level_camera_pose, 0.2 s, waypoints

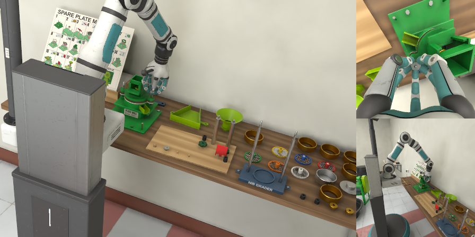R 14 968 1746, -14 99 5, 5 -5 100, 18, tips 0 -17 147, 17 -6 146, 9 14 146, -10 13 146, -15 -6 147. Base. Camera 1119, 7 53 84, 99 -13 0
R503742686486599505505495600018t500500500i500500500m500500500r500500500l500500500 B500500500

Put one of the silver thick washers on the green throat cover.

R503743686483598507505494600003t499511494i489504494m493488492r508489493l508504496 B500500499
